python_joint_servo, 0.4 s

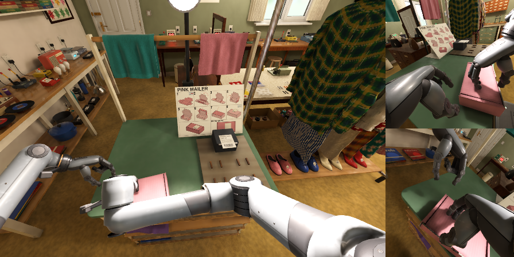R joints 47 2 -79 97 18 -89 84, 377 218 876, -17 3 -98, 95 26 -16, 46, tips 17 15 124, 26 78 125, 6 78 124, -15 79 121. L joints 0 54 2 102 98 -79 -26, 461 320 905, -30 -37 -88, -73 68 -4, 27, tips 17 -17 124, 26 -76 125, 6 -44 75, -13 -40 67. Torso joints 694. Base. Head -6 43. Camera 133 -8 1454, 73 -7 -68, -10 -100 0
right.servo_j([0.817, 0.039, -1.378, 1.695, 0.315, -1.549, 1.461])
right.gripper.move(0.046)
right.move_thumb(0.017, 0.015, 0.124)
right.move_index(0.026, 0.078, 0.125)
right.move_middle(0.006, 0.078, 0.124)
right.move_ring(-0.015, 0.079, 0.121)
left.servo_j([0.002, 0.939, 0.042, 1.782, 1.710, -1.377, -0.458])
left.gripper.move(0.027)
left.move_thumb(0.017, -0.017, 0.124)
left.move_index(0.026, -0.076, 0.125)
left.move_middle(0.006, -0.044, 0.075)
left.move_ring(-0.013, -0.040, 0.067)
torso.move(0.694)
base.move(0.000, 0.000, 0.000)
head.move(-0.099, 0.750)

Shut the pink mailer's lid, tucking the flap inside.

right.servo_j([0.820, 0.062, -1.354, 1.672, 0.338, -1.518, 1.428])
right.gripper.move(0.049)
right.move_thumb(0.016, 0.015, 0.124)
right.move_index(0.027, 0.079, 0.125)
right.move_middle(0.006, 0.083, 0.127)
right.move_ring(-0.016, 0.079, 0.121)
left.servo_j([-0.075, 1.022, 0.211, 1.859, 1.738, -1.426, -0.657])
left.gripper.move(0.009)
left.move_thumb(0.018, -0.032, 0.121)
left.move_index(0.025, -0.054, 0.120)
left.move_middle(0.006, -0.044, 0.073)
left.move_ring(-0.013, -0.040, 0.065)
head.move(-0.097, 0.750)
